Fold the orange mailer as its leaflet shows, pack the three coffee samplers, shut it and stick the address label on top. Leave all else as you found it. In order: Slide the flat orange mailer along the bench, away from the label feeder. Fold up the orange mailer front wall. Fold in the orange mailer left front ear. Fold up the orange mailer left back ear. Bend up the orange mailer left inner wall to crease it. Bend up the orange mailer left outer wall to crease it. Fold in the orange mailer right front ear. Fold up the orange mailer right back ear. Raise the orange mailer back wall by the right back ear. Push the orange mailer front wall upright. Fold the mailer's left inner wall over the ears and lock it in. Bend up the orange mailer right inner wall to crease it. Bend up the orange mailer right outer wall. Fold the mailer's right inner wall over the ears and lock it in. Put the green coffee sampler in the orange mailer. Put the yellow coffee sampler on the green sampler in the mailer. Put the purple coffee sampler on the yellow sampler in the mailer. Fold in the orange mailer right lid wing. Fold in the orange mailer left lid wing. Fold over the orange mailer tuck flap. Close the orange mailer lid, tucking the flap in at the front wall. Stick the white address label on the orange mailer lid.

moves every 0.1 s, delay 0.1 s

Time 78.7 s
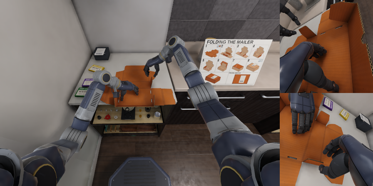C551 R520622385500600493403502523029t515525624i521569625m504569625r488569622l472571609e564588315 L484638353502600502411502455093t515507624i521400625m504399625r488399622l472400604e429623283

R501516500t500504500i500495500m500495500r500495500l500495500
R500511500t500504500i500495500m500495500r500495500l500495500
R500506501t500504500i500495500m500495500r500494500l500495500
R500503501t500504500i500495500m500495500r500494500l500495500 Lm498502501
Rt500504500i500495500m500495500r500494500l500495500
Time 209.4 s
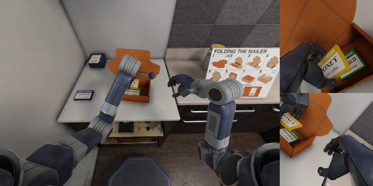C551 R542604336478595521480474594044t515517625i521576625m504576625r487577621l473579609e576629268 L487614360474597503487500401069t515494625i521411625m504410625r488416622l473415609e458617292

hold
hold
hold
L500499499
L500501499
L500514501
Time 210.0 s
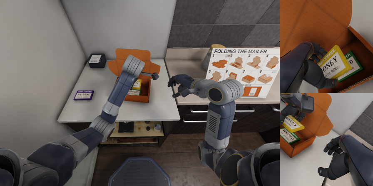C551 R542604336478595521480474594044t515517625i521576625m504576625r487577621l473579609e576630268 L489614360475597503487500401069t515494625i521411625m504410625r488416622l473415609e459617292

L499528502
L499533502
L500532502
L500523501
L499514500
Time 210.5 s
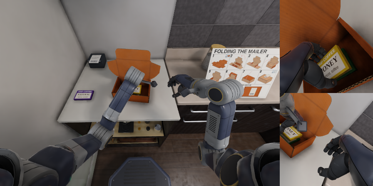C551 R542604336478595521480474594044t515517625i521576625m504576625r487577621l473579609e576630268 L489629362474597503487500401069t515494625i521411625m504410625r488416622l473415609e457623286

L499510499
L500509499
L500505499
hold
L499501499t501478499i499512500r500503500
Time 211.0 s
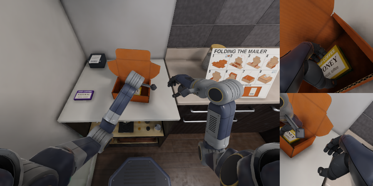C551 R542604336478595522480474594044t515517625i521576625m504576625r487577621l473579609e576630268 L489634362475597504487500401069t515495625i520411625m504411625r488416622l473415609e456625283

Lt501477498i499513500m500508499
Lt501483499i500510500m500506500r500502500
Lt500494500i500503500m500502500r500501500
Lt500501500i500499500m500499500r500499500l500499500
Lt500502500i500498500m500498500r500497500l500497500
Lt500503500i500497500m500497500r500496500l500497500
Lt500503500i500496500m500496500r500494500l501499500
Lt500506500i500494500m500494500r500486500l500491496
Lr500485499
Lr500491499l499492497
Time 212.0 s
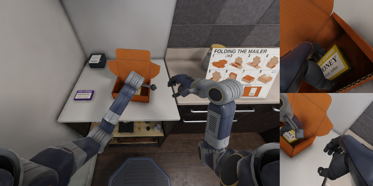C551 R542604336478595521480474594044t515517625i521576625m504576625r487577621l473579609e576630268 L489634362474597503487500401081t515500624i521405625m504405625r487409622l473410609e456625283

Lr500499500
hold
Lr500502500
Lr500501500
hold
L500496499
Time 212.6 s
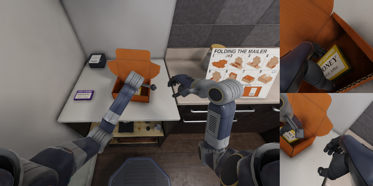C551 R542604336478595521480474594044t515517625i521576625m504576625r487577621l473579609e576629268 L489634362474597503487500401087t515504624i521402625m504402625r487402622l472402606e456625283

L499480497
L499463495
L499455493
L495457494
L476472496500499498500e491492511
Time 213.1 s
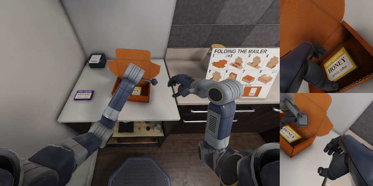C551 R542604336478595521480474594044t515517625i521576625m504576625r487577621l473579609e576629268 L489621360475597503487500401087t515504624i521402625m504402625r487402622l472402606e458620288

L455489498499498496500
L445497499499497495500
L444497499500497495500
L445496499500497495500
L446496499500497495500
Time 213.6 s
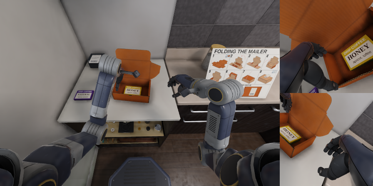C551 R542604336478595521480474594044t515517625i521576625m504576625r487577621l473579609e576630268 L467613359481598502491500400087t515504624i521402625m504402625r487402622l472402606e449621289

L446497498499497496500
L446498497499497496500
L446498496500497495500
L446499495500497495500
L446500495500497495500
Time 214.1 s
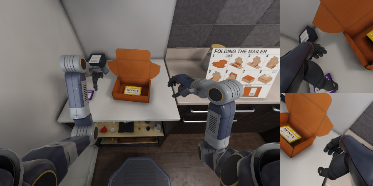C551 R542604336478595521480474594044t515517625i521576625m504576625r487577621l473579609e576630268 L437612358491600501496500400087t515504624i521402625m504402625r487402622l472402606e439622287

L447503495500497495500
L452514495500498496500
L461525496500498497500
L476528497
L490523498
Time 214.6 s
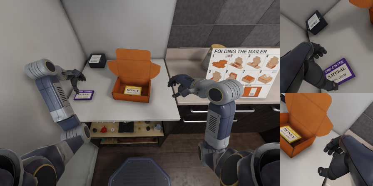C551 R542604336478595521480474594044t515517625i521576625m504576625r487577621l473579609e577630268 L411618356500600500501500400087t515504624i521402625m504402625r487402622l472402606e431622284

L498513499
hold
hold
hold
L501515498500499500500l500499500
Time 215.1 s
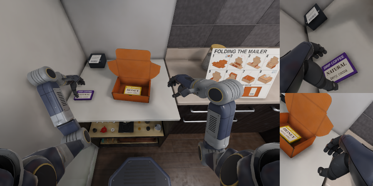C551 R542604336478595521480474594044t515517625i521576625m504576625r487577621l473579609e577630268 L408625356499600500501500400087t515504624i521402625m504402625r487402622l472402606e432625280

L501529498500498500500
L500525498
L500515499
L501512499
L501511499
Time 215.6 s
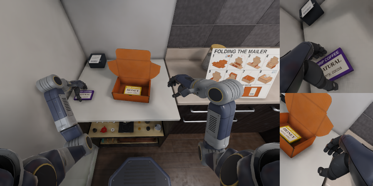C551 R542604336478595521480474594044t515517625i521576625m504576625r487577621l473579609e577630268 L408636355500600500503500400087t515504624i521402625m504402625r487402622l473403606e434629275

L500506499
hold
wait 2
Lt500492500i500509500m500509500r500508500l500505502
Lt500495501i500503501m500501500r500506500l500503502
Lt501483501i500508501m500504500r500505500l500503501
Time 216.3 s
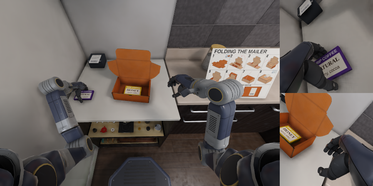C551 R542604336478595521480474594044t515517625i521576625m504576625r487577621l473579609e577630268 L408638355499600500503500400083t515502624i520404625m504404625r487404622l473404607e435630273

Lt502468497i500516500m500508499r500504500l500503501
Lt503459493i500522499m501513499r500506500
Lt502463493i500522499r500507500
Lt501463492i500524498m500513499l500503501
Lm500513499r501507500
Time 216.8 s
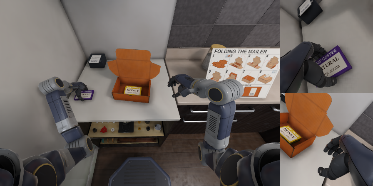C551 R542604336478595521480474594044t515517625i521576625m504576625r487577621l473579609e577630268 L408638355499600500503500400068t516491625i521409626m504408625r487409621l473410609e435630273

L500493500t500465493i500523498m500512499
L500481500t500469495i500518499m500509499
L501467499t499475497i500514500m500507500r500505500
L501456499t499480498i500511500m500505500r500504500
L508453500500501500500t498484499i500509500m500504500r500503500
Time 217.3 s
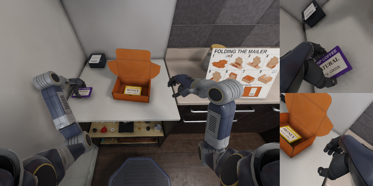C551 R542604336478595521480474594044t515517625i521576625m504576625r487577621l473579609e577630268 L408628355499600500503500400068t516493625i521410625m504409625r488410621l473412610e434627277

L521457501500502500500t498486499i500508500
L534469502500503499500
L544485503500503500500t499482499i500510501
L550496504500503500500t500480499
L552499504500503500500
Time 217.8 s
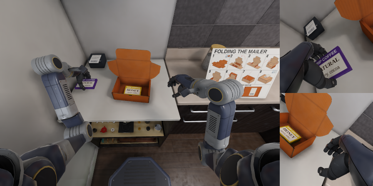C551 R542604336478595521480474594044t515517625i521576625m504576625r487577621l473579609e577630268 L425612357499600500499500400070t515494625i521410626m504409625r487409621l473412610e434621287

L551499504500503500500t500477498i500512500m501506500
L551500503500503499500t501474498i500514500m501507500r500504500
L551501502500503499500t501473497i500515500
L551502502500503500500
L551502501500503500500
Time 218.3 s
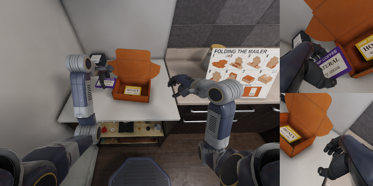C551 R542604336478595521480474594044t515517625i521576625m504576625r487577621l473579609e576630268 L453612359500600500493500400069t515493625i521410626m504409625r487409621l473412610e444622287

L551502500500503500500
L551502500500503499500t501475498i499514500
L551502501500503499500
L544502501501502500500
L532502500
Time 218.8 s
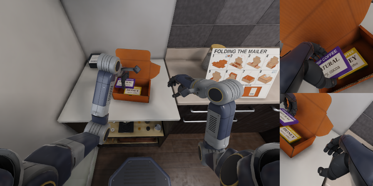C551 R542604336478595521480474594044t515517625i521576625m504576625r487577621l473579609e576630268 L482614360500600500488500401069t515493625i521410626m504409625r487409621l473412610e453620289

L519501499
L507499499
Lt501474497m500507499r501505500
hold
hold
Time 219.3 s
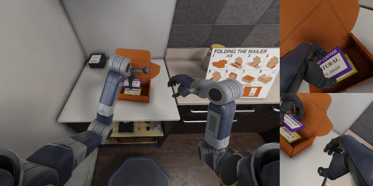C551 R542604336478595521480474594044t515517625i521576625m504576625r487577621l473579609e576630268 L489614360500600500488500401069t515493625i521410626m504410625r488410621l473412610e457620290

hold
hold
L499500499
Lt500475498m500506500
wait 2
L499512500
L500525502t500472497i500515500m500507500
L500530503t500470496i500516500m500508500
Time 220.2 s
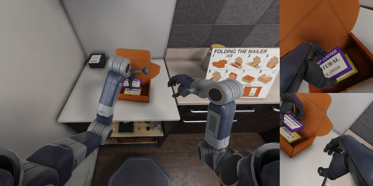C551 R542604336478595521480474594044t515517625i521576625m504576625r487577621l473579609e576630268 L488616361500600500487500401069t516494625i520410626m504410625r488410621l473412610e456621288

L500527502t500469495i500517499m500508499
L500520500500500500500
L500512499t500470496
L499508499t500473497i500515500m500507500
L499507499t499477498i500513500m500506500r500504500
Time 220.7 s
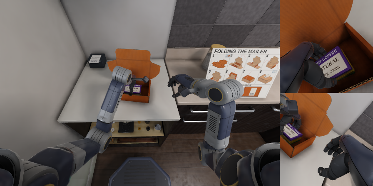C551 R542604336478595521480474594044t515517625i521576625m504576625r487577621l473579609e576630268 L489629362500600500487500401068t515493625i521410625m504410625r488410621l473412610e455625282

Lt499480499i500511501m500505500
L500501499t499481499
Lt499481499i500510500
Lt500474498i500514500m500506500
R499499501 L499502499t501466495i500518499m500509499r500505500
R499496508498502503500 L499504499
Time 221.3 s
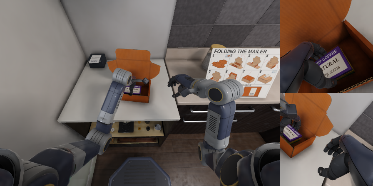C551 R542604336478595522480474594044t515517625i521576625m504576625r487577621l473579609e576630268 L489631362500600500487500401069t515494625i521410626m504410625r488410621l473412610e455626281

R499494516496503507500 L500506499l500501500
R498491525495504511500 L500509499t501469495
R497489532494505513500 L499512499t500471496i500516499m500508499
R497489535494506514500 Lt500474497i500514500m500507500
R497489535494506514500 Lt501477498i500512500
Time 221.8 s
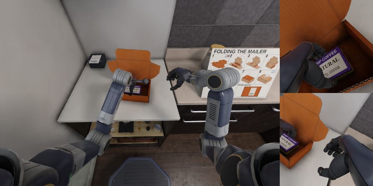C551 R541600347465592516489479597044t515517625i521576625m504576625r487577621l473579609e578625278 L489632363500600501487501401068t515494624i521411625m504410625r487410621l473413610e454627281

R497489535494506514500 Lt502482499i500509500m501505500r500503500
R497490535494506514500 Lt502485500i500508500m501504500
R498495535494506514500 Lt501487500i500506500m500503500r500502500
R500499535494506515500 Lt501488500
R501504536494506515500 Lt501487500
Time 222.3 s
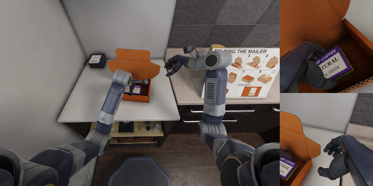C551 R539595367442581509504491600044t515517625i521576625m504576625r487577621l473579609e578617289 L489633362500600501487501401070t515495624i521411625m504410625r487411621l473413610e454627281

R502507536494505513500e498491510 Lt501486500
R502508536496504508500 Lt501485500
R500507534 Li499507500
R499505527
R498504518
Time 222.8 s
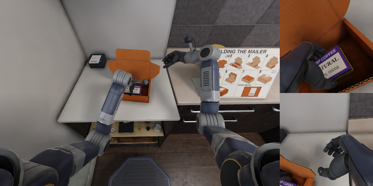C551 R539598387428569507512502599044t515518625i521576625m504576625r487577621l473579609e576612296 L489633362500600501487501401070t515495624i521411625m504410625r487410621l473413609e454627280

R490508507
R481513498
R476515495
R478514495
R487509496
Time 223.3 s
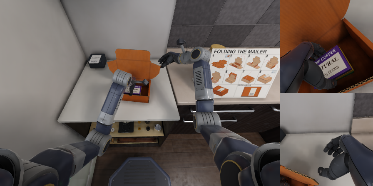C551 R532604391429570508512502599044t515518625i521576625m504576625r487577621l473579609e572613296 L489633362500600501487501401070t515495624i521411625m504410625r487410621l473413609e454627280

R496503498
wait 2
R499499500
hold
R498499500
hold
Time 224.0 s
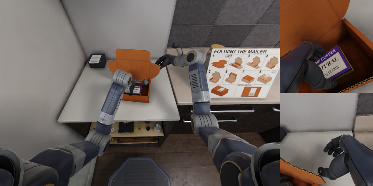C551 R529606390429570508513502599044t515518625i521576625m504576625r487577621l473579609e571614295 L489633362500600501487501401070t515495624i521411625m504410625r487410621l473413609e454627280

R499500500
hold
hold
R501501486
R502503474
R499503472
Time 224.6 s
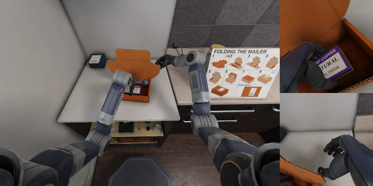C551 R529606388429570508513502599043t515518625i521576625m504576625r487577621l473579609e571616294 L489633362500600501487501401070t515496624i521411625m504410625r487410621l473413609e454627280

R494501476
R488499480t500498500
R484497483
R480495488t502496500
R478493492t503494500e498499503
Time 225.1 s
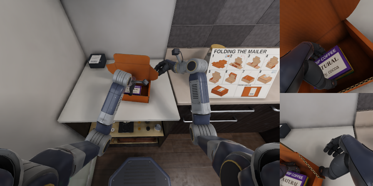C551 R525606376429570508513501599040t513521624i521576625m504576625r487577621l473579609e569622287 L489633362500600501487501401070t515496624i521411625m504410625r487410621l473413609e454627280

R476491497
R477491501t505493500
R478492505
R481494507t505497501
R488497505
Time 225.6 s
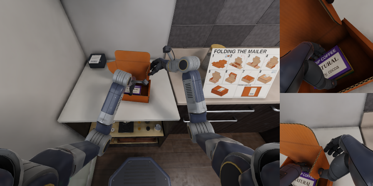C551 R515602375429570508512501599047t514515624i521576625m504576625r487577621l473579609e567620290 L489633362500600501487501401070t515495624i521411625m504410625r487410621l473413609e454627280

Rt504501501
Rt504502500
Rt503503500
R498499500t501500500i500496500m500496500r500496500l500497500
R492498497t499500500i500495500m500495500r500495500l500496500
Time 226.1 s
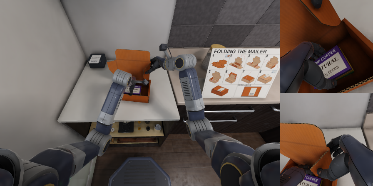C551 R512602376429570508512502599047t516514624i521576625m504576625r487577621l473579609e566619292 L489633362500600501487501401070t515495624i521411625m504410625r487410621l473413609e454627280

R486497495i500495500m500495500r500495500
R489498498i500495500m500495500r500495500l500496500
R496499502i500495500m500495500r500495500l500496500
R499500503i500495500m500495500r500495500l500496500
R499500503i500495500m500495500r500495500l500496500
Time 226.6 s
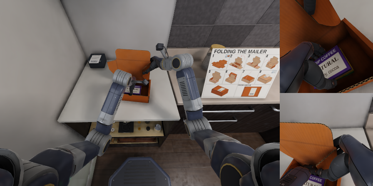C551 R508601376429570508512502599040t514514624i521569625m504568625r487569621l473573609e565618293 L489633362500600501487501401070t515495624i521411625m504410625r487410621l473413609e454627280

R499500503i500495500m500495500r500495500l500495500
R500500503i500495500m500495500r500495500l500495500
R500500503i500495500m500501500r500495500l500495500
R500500502t501512499i500497499m500499499r500495500l500493500
R499500502t502528495i500491497m500495498
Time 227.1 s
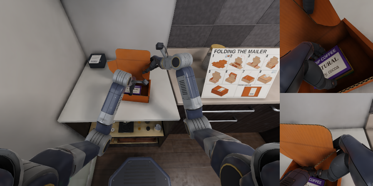C551 R508601378429570508512502599035t515512625i521562626m504563626r487562622l473566609e565618293 L489633362500600501487501401070t515495624i521411625m504410625r487410621l473413609e454627280

R499500503t503540488i499485493m501490496r501495498
R500499503t503534488i499483492m501491496r501493497
R500499502t502520493i499480492m500490497r501496499l500497500
Rt500508498i499484494m500493499r500500501l500494500
Rt501510498i500483494m500492499l500493500
